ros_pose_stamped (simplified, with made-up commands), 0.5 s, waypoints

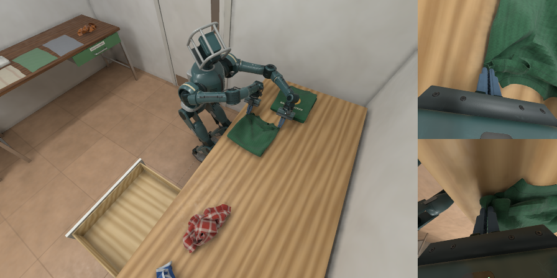R 360 65 834, 3 -41 -91, 100 9 -1, 4. L 606 86 836, 5 -45 -89, -100 -9 0, 2. Base. Camera 772 -869 1902, -38 43 -82, 78 63 -4
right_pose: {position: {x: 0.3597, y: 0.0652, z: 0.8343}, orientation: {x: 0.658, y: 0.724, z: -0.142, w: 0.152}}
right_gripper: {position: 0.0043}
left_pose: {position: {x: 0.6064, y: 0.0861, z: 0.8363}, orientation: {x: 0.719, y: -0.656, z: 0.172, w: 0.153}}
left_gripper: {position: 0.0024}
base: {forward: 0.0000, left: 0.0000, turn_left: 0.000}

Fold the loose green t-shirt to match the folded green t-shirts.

right_pose: {position: {x: 0.3605, y: 0.0656, z: 0.8335}, orientation: {x: 0.658, y: 0.724, z: -0.142, w: 0.151}}
right_gripper: {position: 0.0143}
left_pose: {position: {x: 0.6065, y: 0.0861, z: 0.8356}, orientation: {x: 0.719, y: -0.657, z: 0.172, w: 0.149}}
left_gripper: {position: 0.0144}
base: {forward: -0.0001, left: 0.0001, turn_left: 0.000}
